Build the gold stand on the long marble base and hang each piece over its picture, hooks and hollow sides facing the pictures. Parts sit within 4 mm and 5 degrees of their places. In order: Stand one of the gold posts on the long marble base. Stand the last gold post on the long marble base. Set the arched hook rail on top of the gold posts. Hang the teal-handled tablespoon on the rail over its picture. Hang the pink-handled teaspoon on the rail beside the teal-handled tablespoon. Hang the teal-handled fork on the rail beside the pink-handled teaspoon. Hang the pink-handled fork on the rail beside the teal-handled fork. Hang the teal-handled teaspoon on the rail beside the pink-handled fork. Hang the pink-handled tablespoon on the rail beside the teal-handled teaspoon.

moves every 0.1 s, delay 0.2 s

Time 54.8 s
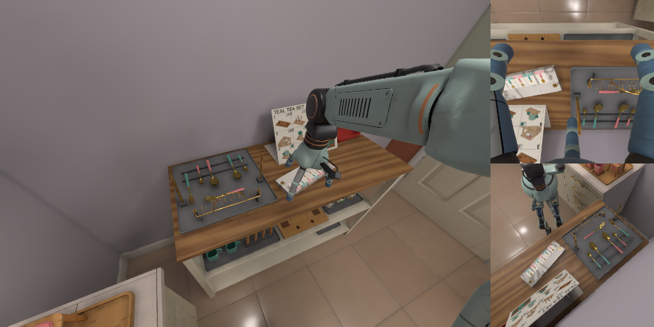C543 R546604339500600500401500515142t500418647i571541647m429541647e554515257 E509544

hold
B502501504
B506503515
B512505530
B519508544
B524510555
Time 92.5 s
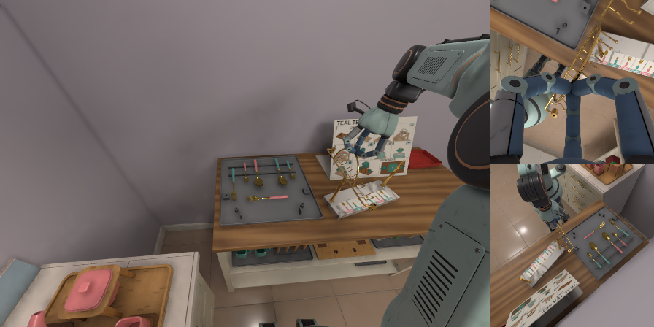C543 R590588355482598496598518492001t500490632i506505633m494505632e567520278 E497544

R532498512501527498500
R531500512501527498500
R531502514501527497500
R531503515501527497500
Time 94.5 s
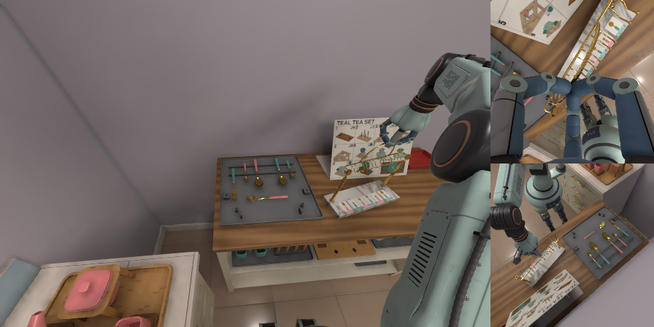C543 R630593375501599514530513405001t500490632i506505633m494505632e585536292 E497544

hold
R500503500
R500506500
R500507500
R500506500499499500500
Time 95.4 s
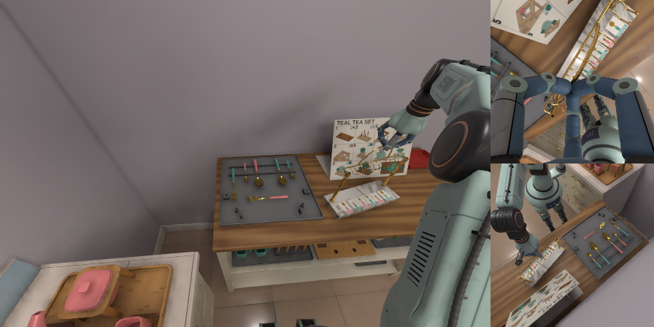C543 R630597375501599513531512406001t500490632i506505633m494505632e585536293 E497544

R499505501
R499503501
hold
hold
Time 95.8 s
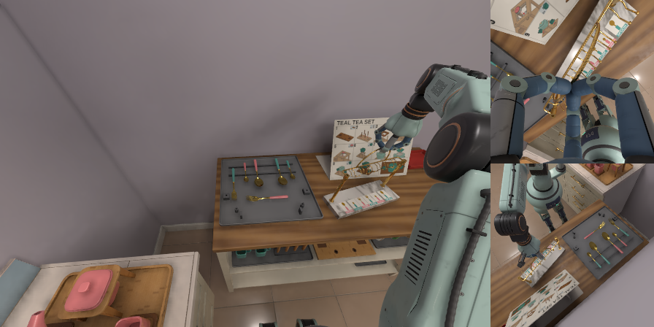C543 R630600376501599510530509405001t500490632i506505633m494505632e585538294 E497544

R500500500
hold
hold
Rt500505496i494495493m506495493
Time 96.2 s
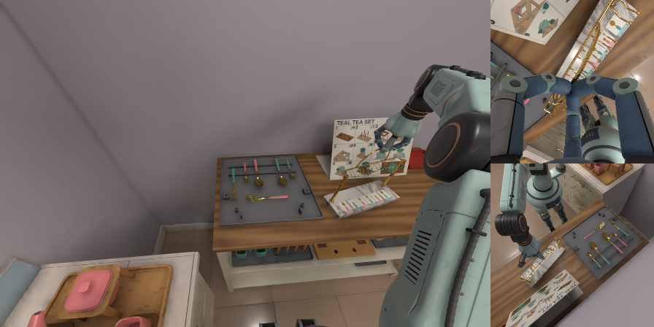C543 R630601376502599511531510405001t500490632i506505633m494505632e585538294 E497544

Rt500498498i503500497m497500497
Rt500493501i509504500m491504500
Rt500492501i510504501m491504501
Rt500493502m492504502
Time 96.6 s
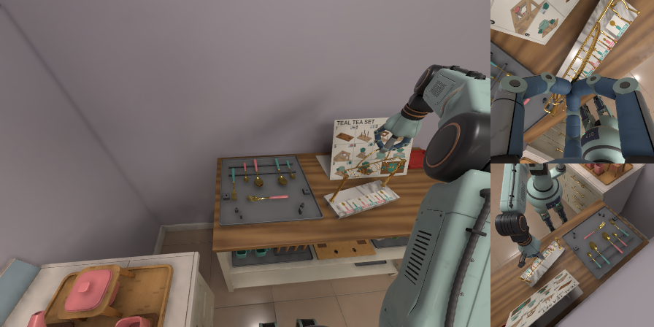C543 R630601376502599510531509405001t500489631i506505632m494505632e585538294 E497544

Rt500497501m496502501
hold
Rt500501500
hold
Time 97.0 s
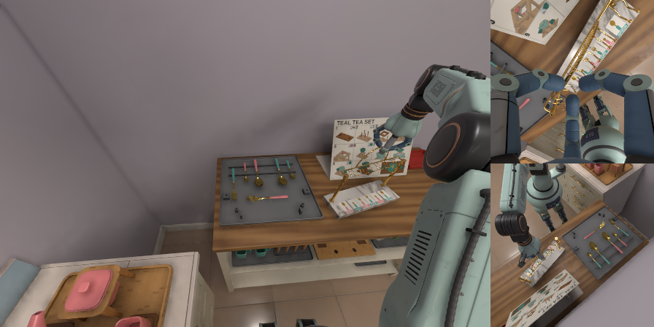C543 R630601376502599510531510405020t500481633i516509633m484509633e585538294 E497544

hold
R500493499
R499485498t500499500i501501500m499500500
R497480497499497499500
R494479497499493499500
R487486498499485500500
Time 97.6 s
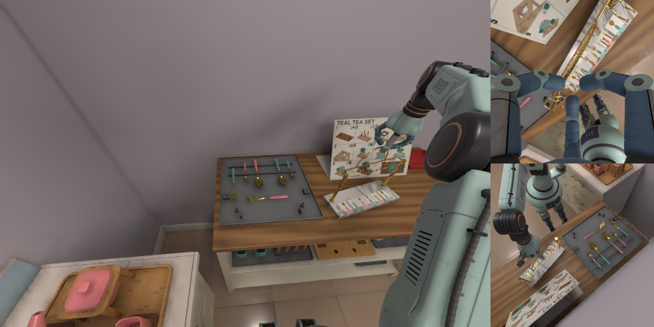C543 R630597375502599511531510405020t500482633i516509633m484509633e585537294 E497544

R481496498498479500500
R479503498497475499500
R478505499498473499500
R478505499498473499500
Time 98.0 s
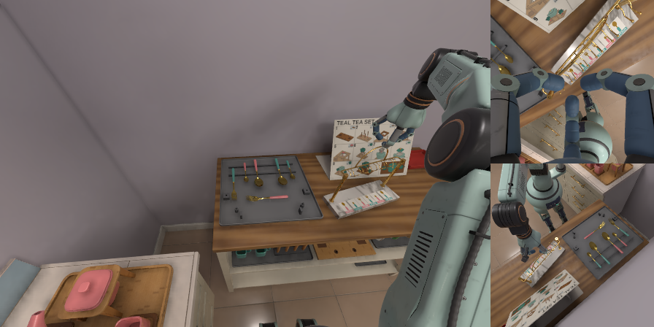C543 R624592374501600509550507414022t500481633i517510633m483509633e582535293 E497544

R478506499498473499500
R478506500498473500500
R479507501498473500500
R480508502499473500500
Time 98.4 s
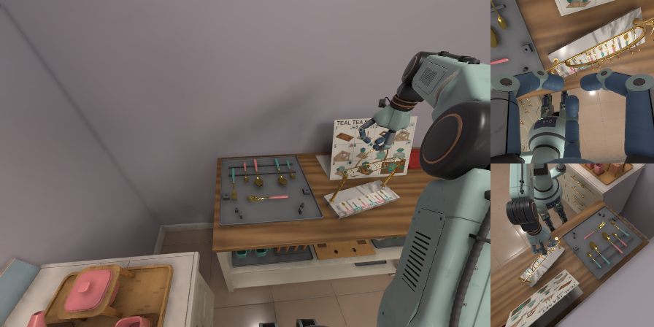C543 R615594373500600506581504441022t500481633i517510633m483509633e578533292 E497544

R480507502499473500500
R479507502499474500500
R479508503499473500500
R480510504499473500500
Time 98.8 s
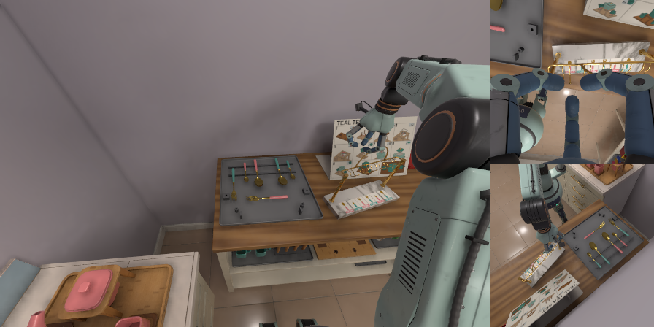C543 R607597374498600503596502473022t500481633i517510633m483509633e574532292 E497544

R481510504499473501500
R481510504499473501500
R481510504499474500500
R481511505499473500500
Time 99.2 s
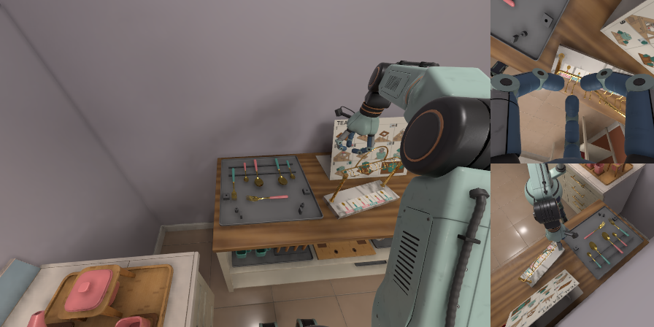C543 R597601375497600500598502520022t500481633i517510633m483509633e571532293 E497544

R481512506500473501500
R481512507500473501500
R482512507500473501500
R482513507500473501500
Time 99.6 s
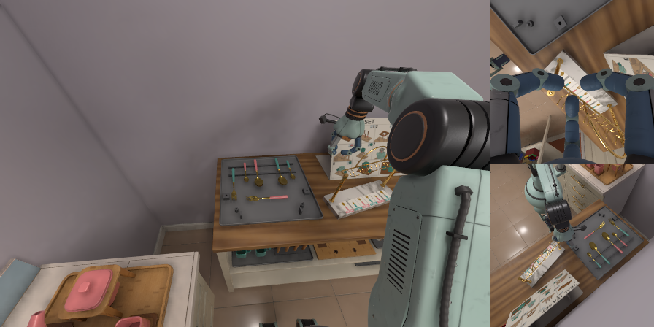C543 R588606377497600498582503557022t500481633i517510633m483509633e568533295 E497544

R482513508500473501500
R482514508500473501500
R483515509500473501500
R483515510500473501500
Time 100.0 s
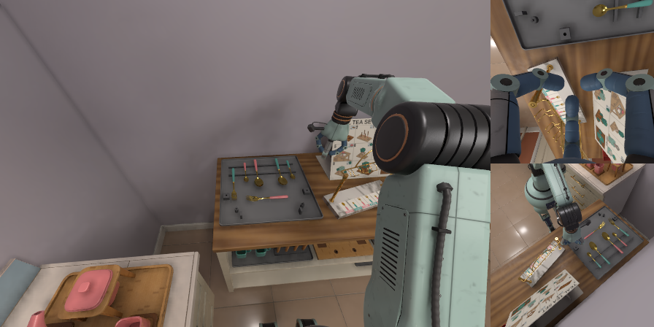C543 R580612381497600497551504586022t500481633i517510633m483509633e565536299 E497544

R484515510500474501500
R483515510501474501500
R483516511501473501500
R484517511501473501500
